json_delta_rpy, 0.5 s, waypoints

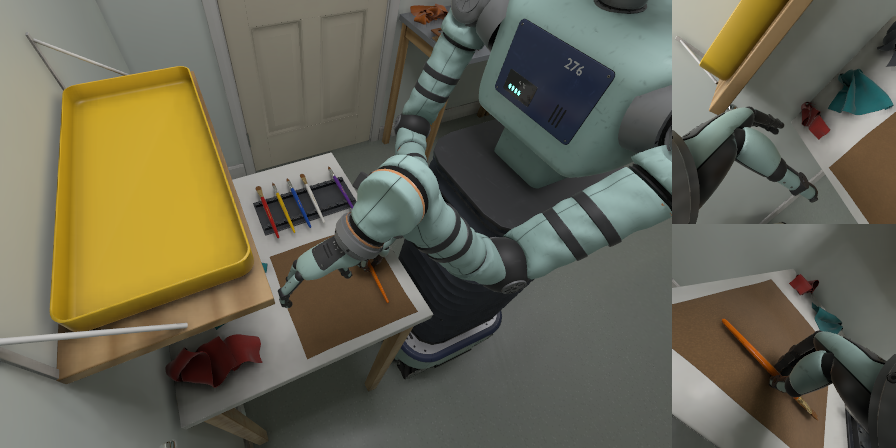R 377 19 17, 0 0 -100, 100 1 0, 5, tips 12 30 104, 17 48 105, 3 47 106. L 548 123 245, 0 0 -100, -100 0 0, 81, tips 13 10 103, 18 -89 104, 3 -90 105. Base. Camera 626 338 709, -26 -54 -80, -92 40 3

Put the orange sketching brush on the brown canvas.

{"right": {"position": {"x": 0.7, "y": -0.7, "z": -4.9}, "rotation": {"roll": 0.1, "pitch": 0.0, "yaw": 0.0}, "grip": 0.00, "thumb": {"thumb_x": 1.1, "thumb_y": 11.4, "thumb_z": -3.4}, "index": {"index_x": -0.2, "index_y": -6.2, "index_z": -2.1}, "middle": {"middle_x": 0.3, "middle_y": -4.6, "middle_z": -2.0}}, "left": {"position": {"x": -0.1, "y": 0.1, "z": 0.0}}, "base": {"forward": 0.3, "left": 0.1, "turn_left": 0.0}}
